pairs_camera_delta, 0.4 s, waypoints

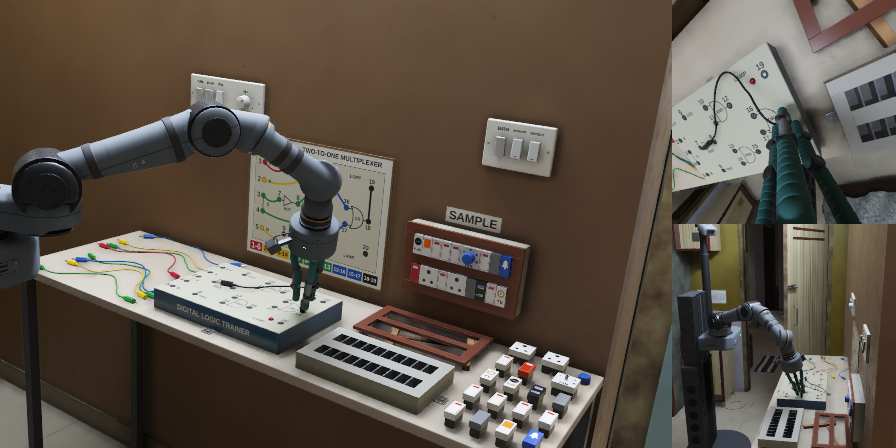R -68 158 1557, -13 82 56, 93 30 -22, 22. Base. Camera 682, 7 -96 -28

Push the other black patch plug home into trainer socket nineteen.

position x=+1 y=-2 z=-2 rotation rx=-0.2 ry=+0.0 rz=-0.1 | base forward=+0 left=+0 turn_left=+0.0
